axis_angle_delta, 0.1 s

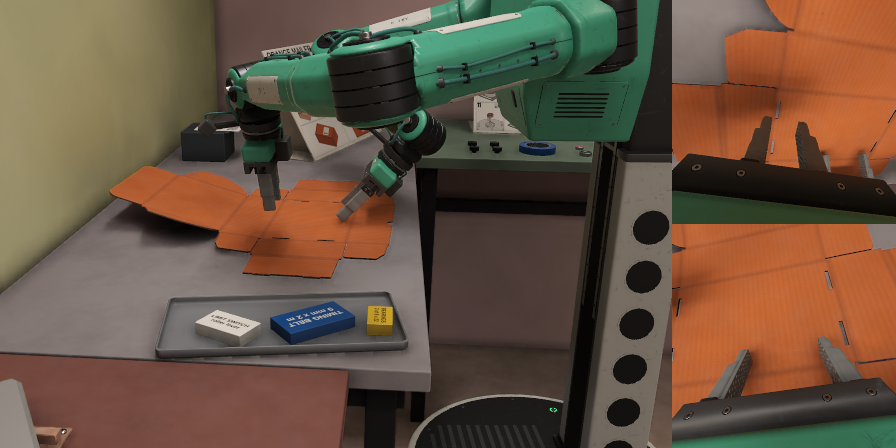R 426 -36 18, 67 -8 -74, -12 -99 0, 80. L 561 107 78, -11 -16 -98, -15 -97 18, 29. Base. Camera 459 1380 465, -1 -95 -32, -100 1 1

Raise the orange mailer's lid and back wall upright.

right position: 0.1 0.0 -1.0; rotation: 0.75 0.62 -0.25 1.8
left position: 3.2 2.6 0.7; rotation: -0.97 -0.18 -0.14 10.9; gripper: 3.3
base: 0.0 0.0 0.0
